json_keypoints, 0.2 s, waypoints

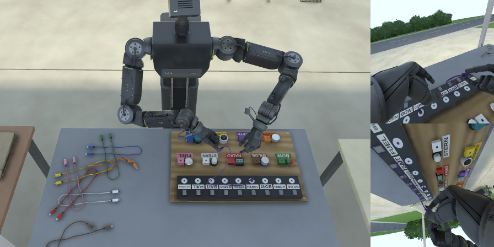R 494 154 235, 77 64 -2, -38 43 -82, 1, tips 13 31 104, 13 52 106, 6 37 56, -8 35 50, -18 34 45. L 499 255 246, 3 -52 -86, -99 7 -8, 15, tips 13 -20 104, 13 -59 105, 5 -36 62, -9 -34 55, -19 -34 49. Base. Camera 1263 -53 1436, -61 4 -79, 4 100 3
{"right": {"points": [401.7, 76.7, 236.8, 497.6, 149.3, 243.4, 489.6, 158.4, 225.9], "thumb": [13.1, 30.5, 104.3], "index": [13.1, 51.6, 106.2], "middle": [5.8, 37.4, 55.7], "ring": [-8.0, 34.5, 49.8], "little": [-17.8, 34.1, 45.1]}, "left": {"points": [495.2, 317.1, 348.7, 481.9, 256.4, 244.6, 516.5, 254.1, 247.4], "thumb": [13.1, -20.2, 104.1], "index": [12.6, -58.8, 105.4], "middle": [5.1, -36.4, 62.2], "ring": [-8.7, -33.5, 55.1], "little": [-18.6, -33.8, 48.8]}, "base": [0.0, 0.0, 0.000]}

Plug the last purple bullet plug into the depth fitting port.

{"right": {"points": [401.5, 76.9, 237.0, 497.2, 149.7, 242.9, 489.7, 158.3, 226.5], "thumb": [13.3, 36.5, 102.3], "index": [14.0, 44.3, 103.7], "middle": [5.8, 37.5, 55.8], "ring": [-8.1, 35.0, 49.4], "little": [-18.3, 34.0, 45.1]}, "left": {"points": [477.3, 313.7, 350.1, 472.6, 233.8, 259.1, 506.8, 238.5, 259.7], "thumb": [13.1, -19.8, 104.1], "index": [12.5, -59.2, 105.3], "middle": [5.0, -36.6, 62.9], "ring": [-8.8, -33.6, 55.1], "little": [-18.2, -33.7, 48.3]}}
